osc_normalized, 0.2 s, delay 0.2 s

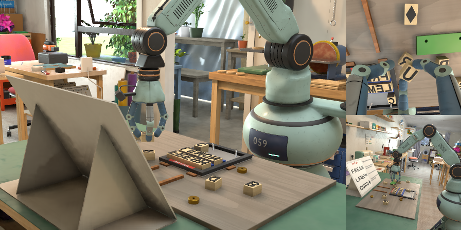R 498 -112 89, 1 0 -100, -60 -80 0, 40, tips 0 -28 146, 25 14 147, -25 14 147. Base. Camera 1264 735 412, -69 -68 -23, -70 71 2

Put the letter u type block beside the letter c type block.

[-0.290, 0.201, -0.017, 0.001, -0.001, 0.282, 0.48, 0.000, 0.000, 0.000, 0.000, 0.000, 0.000, 0.000, 0.000, 0.000, 0.000, 0.000, 0.000]
